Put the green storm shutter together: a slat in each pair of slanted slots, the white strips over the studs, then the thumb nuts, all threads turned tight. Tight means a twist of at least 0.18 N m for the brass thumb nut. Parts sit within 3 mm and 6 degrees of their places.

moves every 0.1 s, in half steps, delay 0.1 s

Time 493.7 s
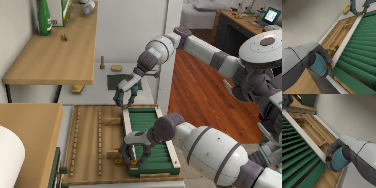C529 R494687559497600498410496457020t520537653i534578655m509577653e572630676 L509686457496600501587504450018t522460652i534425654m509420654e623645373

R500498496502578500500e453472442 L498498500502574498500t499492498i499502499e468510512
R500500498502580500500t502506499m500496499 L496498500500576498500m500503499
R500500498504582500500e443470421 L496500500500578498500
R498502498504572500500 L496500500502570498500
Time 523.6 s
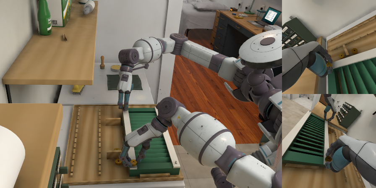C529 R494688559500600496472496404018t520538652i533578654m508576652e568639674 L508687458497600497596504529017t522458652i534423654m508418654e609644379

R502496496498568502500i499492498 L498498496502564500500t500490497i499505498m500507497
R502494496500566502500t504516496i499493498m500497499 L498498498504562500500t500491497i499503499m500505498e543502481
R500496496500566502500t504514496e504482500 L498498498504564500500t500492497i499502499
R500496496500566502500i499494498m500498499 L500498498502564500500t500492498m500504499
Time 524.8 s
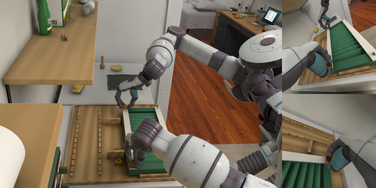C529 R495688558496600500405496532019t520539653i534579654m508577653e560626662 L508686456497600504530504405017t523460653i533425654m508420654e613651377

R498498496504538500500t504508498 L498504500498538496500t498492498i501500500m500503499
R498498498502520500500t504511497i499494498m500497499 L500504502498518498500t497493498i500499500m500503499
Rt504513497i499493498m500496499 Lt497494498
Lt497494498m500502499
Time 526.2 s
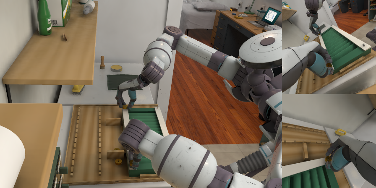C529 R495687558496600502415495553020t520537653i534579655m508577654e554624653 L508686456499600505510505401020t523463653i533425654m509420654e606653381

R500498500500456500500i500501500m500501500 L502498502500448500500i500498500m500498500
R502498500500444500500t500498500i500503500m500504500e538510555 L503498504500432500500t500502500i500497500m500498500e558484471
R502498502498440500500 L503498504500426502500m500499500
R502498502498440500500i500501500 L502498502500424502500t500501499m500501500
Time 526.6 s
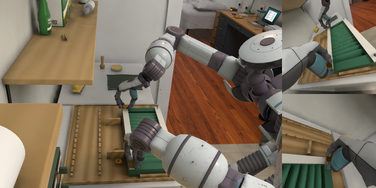C529 R494687558496600502403495525024t520536653i534581654m508579654e559626661 L508686457498600503544503410024t522465653i533422654m509417654e614651377

R498500504498442500500t501498500e540520551 L500500502500424502500t500501500i500498500m500501500
R498500502498446500500m500501500 L500500502500426502500t499501500i500497500m500500501e523480491
R498500502498454500500i500501500 L500500502500426502500m500499500
R500500502496464502500 L500498502500424502500i500498501e489514505
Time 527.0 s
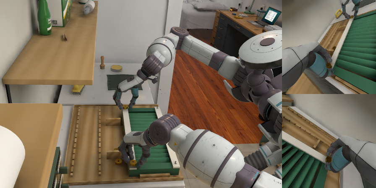C529 R494687558496600500402496482028t521533653i534582654m508582654e567629671 L508686457497600502585503448027t522466653i533419654m509418654e622647373

R500506502496474500500m501501501 L500502502500422502500t500501500e470534513
R498504500498484500500 L500504502498422502500
L500504502498424500500
L500502502498438500500m500501500
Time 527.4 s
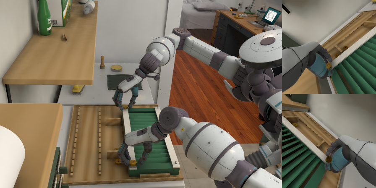C529 R494688558496600498408495462029t521533653i534583654m509583655e571631675 L508686458496600500600504503030t521467653i533417655m509416654e617651375

L500502502496456502500
L502504500496476500500m500502500
L502502500
Lm500503500
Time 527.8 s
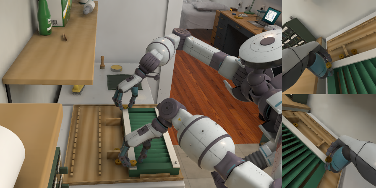C529 R494688558496600498408495462030t521533653i534583654m509583655e571631675 L508687458496600498593505536030t522467653i533417655m509415655e609651379

Lm500503499
Rt501502500i500499500m500498500 Lt500499500i500502500m500502499
R502500500t501505500i500496500m500494500 Lt500496500i500505500m500501499
R504500500500502500500i500495500 L502500500500502500500
Ri500495500 Lt500496500
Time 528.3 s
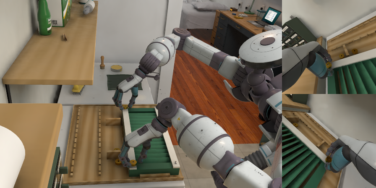C529 R494688558496600498408495462026t521535653i534582654m509581655e571631675 L508687458496600498593504536028t522466653i533419655m509415655e608651380

R502500500500504500500t500503499i499500500m500498499 L502500500500504500500t500500499i500502499m500502499
R502498500500512500500t500506498i499499499m499496498 L502500498500516500500t500494498i499505498m500505498
R502498500502524500500 L502498498500532500500t501487496i499509497m500509497e530496484
R500498498502542500500i500497499m500495498e477486475 L502498496502554500500t502480494i498511497m499512496
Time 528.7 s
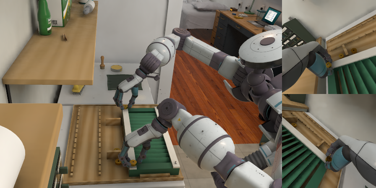C529 R495688558496600498406495466021t522538653i533580655m509579655e570631675 L508687458496600498595504531023t522462652i534421654m509416654e610651379

R500498498500556500500t501506499i500496499m500495498 L502496496502572498500t502483495i498511497
R500498498500560500500t501508498i500495499m500494498e463476453 L500496496502578500500t502483494m499511496
R500498498502560500500t501510498i499495499 L500498496502578500500t501485495i499509497m500510497
R502498498502558500500t501511497m500494498 L500496498502576500500t500486496i499507498m500508498
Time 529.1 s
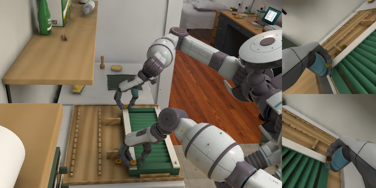C529 R495688558495600499400495503019t521539653i534579654m509579654e564628668 L508687457497600499599503483016t523458652i533424654m508419654e619651374

R500498498502558500500t501510498e457480436 L498498498502576500500t500487496
R500498498502552498500t501508498 L498498498502578500500t500488496i499506498m501507497
R500500498502540498500i499496499m499495498 L500498498502578500500t499489497i499505499m501506498
R500500500502526500500t501506498i500497499 L498500500502580498500t499491497i499504499m501505498
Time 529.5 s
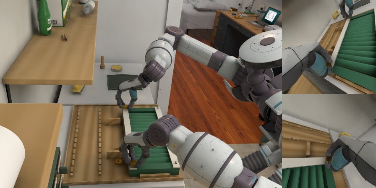C529 R495687558495600501410495544019t521539653i534579654m509579655e556625657 L508687457497600501573503432017t523459652i533425654m508419654e620654374

R500500500502512500500t501505499m500496499 L498500500502582498500i499503499e442512527
Rt501503499i500499499m500497499e497492492 L498500500502576498500t499492498m500504499
Ri499499500 L498500500500558498500i500502499
L500500500500536498500t499490497
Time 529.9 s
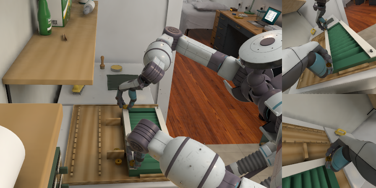C529 R495688558495600502416495554019t521539653i534578654m509578655e554624653 L508687456498600504524504403018t522460652i533425654m509419654e609656379

Rt501505499i499498500 L500502500500516498500t499488497i500504499m500505498
Lt499489497
hold
Li500502499
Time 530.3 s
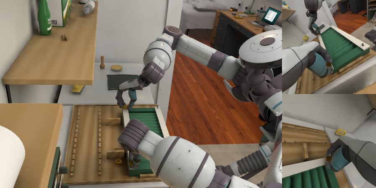C529 R495688558495600502416495554020t521539653i533579654m509579655e554624652 L508687456500600505508505400017t522460652i533426654m509419654e605657382

Rt500503499m500498499 L498502502t499494499i500501500m500503499
Rt500501500i500499500m500499500 L496502502t500499500i499500500m500501500
R500498500500492500500t500499500i500501500m500501500 L496500502500492500500t500501500i500499500m500499500
R500498500500478500500t500499500 L498498502500478500500
R500496502500460500500t500499500i500502500m500501500 L500498502500460502500t499500500i500499500m500498500
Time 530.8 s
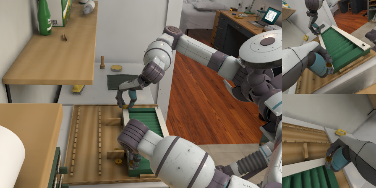C529 R495687558496600502415495552021t521538653i533579655m509579655e554624653 L508687456500600504510504401019t523461653i533425654m509419654e605657382

R502496502500440500500t500499500m500501500e541512561 L500498502498440502500t499500500i500499500m500498500
R502496502498428500500t500497500i500503500m500503500 L502498502500428502500t499501499i500498500m500498500e560480469
R500498504498422500500t500497500i500501500m500503500 L502496502500424502500i500498500m500499500
R498498504498422500500i500501500 L502496502500422502500m500501500
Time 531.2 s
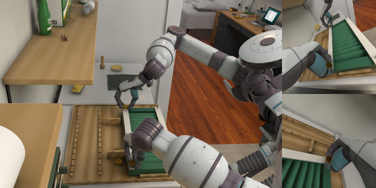C529 R495687558495600501401495514025t521536653i533582655m509581655e562626664 L508687457498600503549503413023t522463653i534423654m509416654e614655377

R498500504498424500500e548516554 L500500500502424502500
R496500502496424500500e541504541 L500500500502424502500t500502501i500497500
R496496500496426500500t500499500i500501500m500500499 L502500500500428502500i500497500
R498496502496432500500 L500498502498432502500t500502501
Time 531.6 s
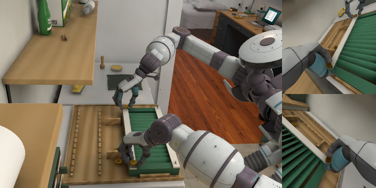C529 R495687558496600499410496457029t521534653i533582655m509583655e571629675 L508686457497600502589503454024t522464652i534421654m509417654e621652373

R498500502496434500500 L500500502498434502500
R496502500498434500500e498520502 L500500502498434502500
R498502500498434498500 L502502502498434500500
R500500500498434498500 L502502502498434500500
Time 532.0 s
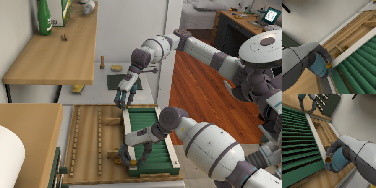C529 R494687558497600497442496419030t521533653i533583655m509583654e573634678 L508686457496600500600504502028t522466653i534419654m509417654e617651375

R498502502498430498500 L500502502498430500500
R498502502500426498500e460526463 L500502504498426500500e426492541
R498504500500436498500 L500504504496436498500
R498504500498454498500 L500504502496454498500
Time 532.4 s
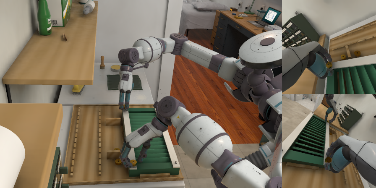C529 R494687559500600496490496401030t521533653i533583655m509583654e567640673 L508686458496600499585504552028t522466653i534418654m509416655e605651382

R500504500498474498500 L502504500496474498500
Lm500502500
Lm500502500
hold
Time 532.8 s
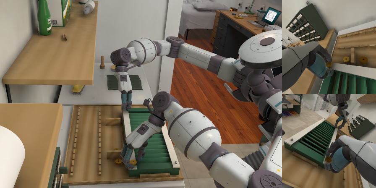C529 R494688558501600495513494401030t521533653i533583655m509583654e562643668 L508687458497600497572504570028t522466653i534418654m509416655e598650386

Rt500501500i500499500 Li499499500
R500500500502500500500t500504500i500496500m500496500 Lt500496500m500501499
R500498500502502502500t500508500i500492500m500493500 L502498500i500499500
R500498500t500504500i500495500m500491500 L502498500500502500500i500499500
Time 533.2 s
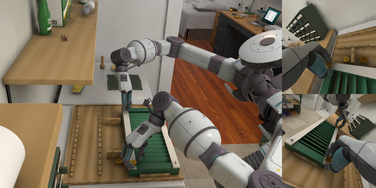C529 R494688558501600496513495401026t521535653i533581655m509582654e562643668 L508687458497600496572504569028t522464653i533416654m509416655e597650386

R500500500500502500500t500499500i500495500m500495500 Lt500497500
Rt500503499i500498499m500500499 L500498500500502500500t499497500m500501500
R500500500500504500500t501513497i499494498m500497498e504488502 L500500500500504498500m500501500
R502500500500514500500t502520494i499492497m500494497e509488509 L500500498500514498500t500497500i500499500m500501500
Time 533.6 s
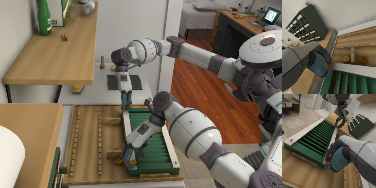C529 R494688558501600496511496401021t521535653i534577655m509577654e562642668 L508687458497600497573504568024t522460653i533415654m509416654e598650386

R502498500500528500500t502519495 L502498498502528500500t500498499i500501500m500502499e531498480
R502498500500536500500t502519494i499491497m499493497 L502500498502536500500t501491497i500505499m500506498
R502498498500536502500t503519494i498490497m499492497 L502498498502536502500t501488496i499507499m500507498
R502498498500528502500t504522493i498490497m499491496 L502500498500528502500t501493498i500504499m500505498
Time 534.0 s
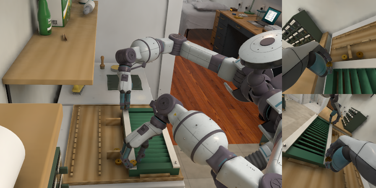C529 R494688559500600496490496401018t520538653i534576654m509576654e566640672 L508687457497600497586504552020t522458652i534417654m509417654e603650383

R500498498500518500500t505524492i498489496m500490496 L500500500500520500500t501492498i499504499m500505498
R500498498498514500500 L500500500502514500500t501490497i499506499m500507498
R500498498498512500500 L500500500502512500500t501488497
R502498498500512500500i498489497 L500500500500512500500t501485495i499507498m500508497
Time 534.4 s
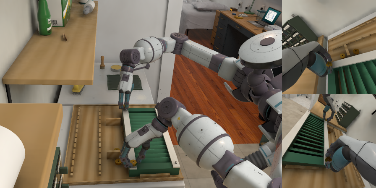C529 R494688559499600496476496403017t520538653i534576654m509576653e569639675 L509687457496600498592504539019t522457652i533417654m509418654e608651380

R500498498500514500500 L500500500500512500500t501487495i499506498
R502498498500520502500e511482509 L500500500502520500500t501484495i499507498m499509497
R502498498500530502500 L500500500502532500500t501482494i499508498e528498487
R502498498500536500500 L500498498500536500500t501481493m500510496
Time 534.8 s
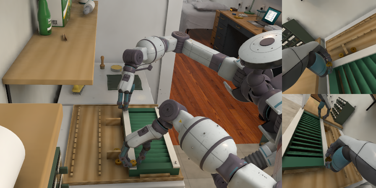C529 R494688559498600496463496407017t520538653i534576654m509576654e570637676 L509687457497600499597504526018t522457652i533418654m508418654e611652378

R502498498500538500500 L500500498500536500500t501486495i499506498m500507497
R500498498500538502500 L498500500502538500500t501489496i499505499m501506498
R502498498500536502500 L498500500502538500500t501487496m500507498
R502498498500536500500 L500500498502536500500t501484495i499506499
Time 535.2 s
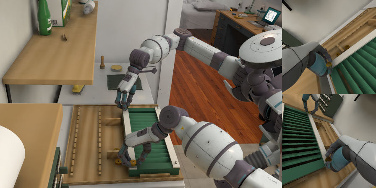C529 R494688559497600497438496421017t520538653i534576654m509576654e573633678 L508687457496600499600504498019t521458652i533418654m508418654e617652375

R500498498500538500500 L500500500502536500500t502482494i499507498m500509497
R500498498500538502500 L500500500502538500500t502481493i499508498e513498495
R500498498500536502500 L500500500502538500500t502479493i499509498m500511496
R500498498500528500500t506524492e493484489 L500500502502528500500
